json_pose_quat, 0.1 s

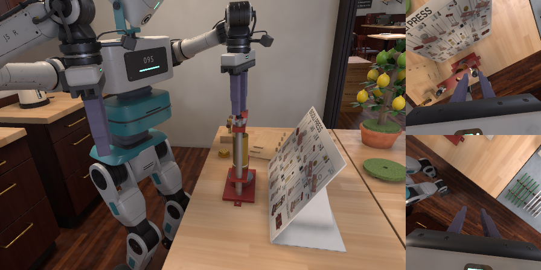R 400 -395 349, 0 0 -100, 77 -64 0, 42. L 514 -5 325, 0 0 -100, 2 -100 0, 31. Base. Camera 850 -665 571, -54 74 -41, 82 56 -6
{"right": {"position": [0.400, -0.395, 0.349], "rotation": [0.000, 0.906, 0.424, 0.002], "gripper": 0.042}, "left": {"position": [0.514, -0.005, 0.325], "rotation": [0.002, -1.000, -0.012, 0.000], "gripper": 0.031}, "base": [0.000, 0.000, 0.000]}

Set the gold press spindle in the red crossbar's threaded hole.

{"left": {"position": [0.503, 0.017, 0.338], "rotation": [0.002, -1.000, 0.031, 0.000]}}
